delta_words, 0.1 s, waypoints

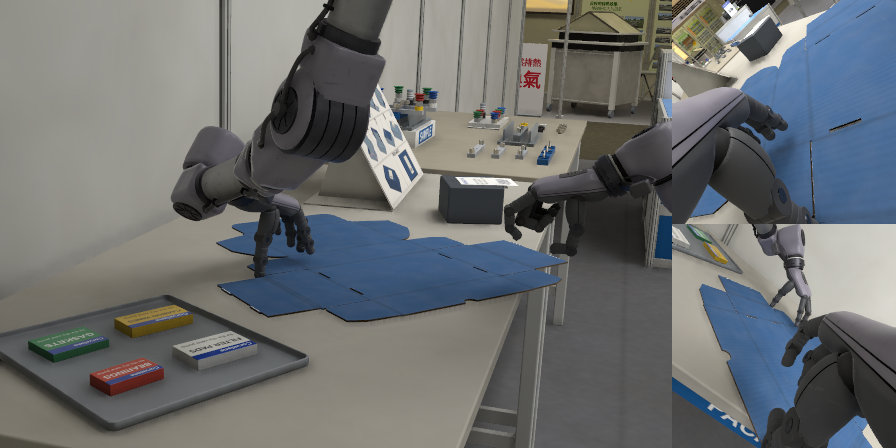R 304 346 1297, -31 95 7, -92 -31 22, 28, tips 15 17 108, 24 76 110, 5 44 74, -11 40 66, -27 37 59. L -71 400 1384, 10 99 14, -61 17 -78, 95, tips 15 8 124, 26 -102 125, 5 -102 126, -16 -102 122, -39 -99 104. Base. Camera 1242, 1 24 97, 100 -3 0

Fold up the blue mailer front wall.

R down 1 open 1t500500500i501500500m500500500r500500500l500500500 L right 11 down 2 near 12 ccw 2 tipright 1 close 1t502500500i500500500m500500500r500500500l500500500 B500500500
